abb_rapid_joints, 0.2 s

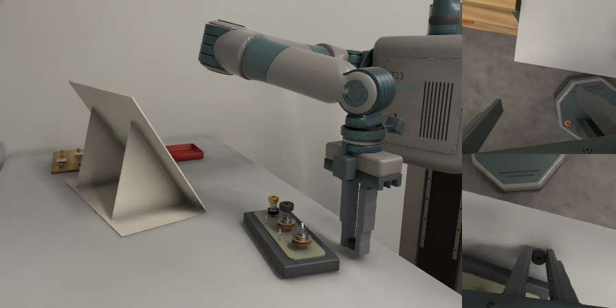R joints 101 4 -100 104 -82 78 -69, 479 99 24, 0 0 -100, 21 98 0, 24. L joints -16 129 24 122 124 -74 41, 446 372 197, 0 0 -100, 0 -100 0, 128. Torso joints 556. Base. Camera 1051 489 361, -60 -76 -26, -79 62 -1
T_ROB_R: MoveAbsJ [101.1,3.5,-100.1,104.1,-81.7,78.4,-69.3], vmax, fine, tool0;
T_ROB_R: g_MoveTo 24.1;
T_ROB_L: MoveAbsJ [-15.6,129.2,23.6,121.8,124.5,-73.9,40.5], vmax, fine, tool0;
T_ROB_L: g_MoveTo 128.0;
Set_torso [555.6];
Set_base [0.0,0.0,0.0];

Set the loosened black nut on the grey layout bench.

T_ROB_R: MoveAbsJ [100.0,3.3,-101.0,104.3,-83.1,77.7,-68.1], vmax, fine, tool0;
T_ROB_R: g_MoveTo 0.0;
